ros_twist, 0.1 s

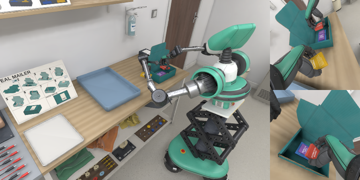R 556 8 900, 0 -1 -100, 100 -1 0, 50, tips 16 12 125, 21 78 126, 5 77 126, -12 73 121, -27 74 109. L 552 229 901, -1 0 -100, -47 89 1, 54, tips 15 -11 124, 21 -79 125, 4 -80 125, -12 -80 122, -27 -76 109. Base. Camera -242 1124 1643, 57 -55 -61, -67 -74 5

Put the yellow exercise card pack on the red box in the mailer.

right_twist: {linear: {x: 0.000, y: 0.000, z: 0.000}, angular: {x: 0.00, y: 0.00, z: 0.00}}
right_gripper: {position: 0.035}
right_thumb: {thumb_x: 0.000, thumb_y: 0.000, thumb_z: 0.000}
right_index: {index_x: 0.000, index_y: 0.000, index_z: 0.000}
right_middle: {middle_x: 0.000, middle_y: 0.000, middle_z: 0.000}
right_ring: {ring_x: 0.000, ring_y: 0.000, ring_z: 0.000}
right_little: {little_x: 0.000, little_y: 0.000, little_z: 0.000}
left_twist: {linear: {x: 0.000, y: 0.000, z: 0.000}, angular: {x: 0.00, y: 0.00, z: 0.00}}
left_gripper: {position: 0.039}
left_thumb: {thumb_x: 0.000, thumb_y: 0.000, thumb_z: 0.000}
left_index: {index_x: 0.000, index_y: 0.000, index_z: 0.000}
left_middle: {middle_x: 0.000, middle_y: 0.000, middle_z: 0.000}
left_ring: {ring_x: 0.000, ring_y: 0.000, ring_z: 0.000}
left_little: {little_x: 0.000, little_y: 0.000, little_z: 0.000}
cmd_vel: {linear: {x: 0.001, y: -0.045}, angular: {z: -0.01}}
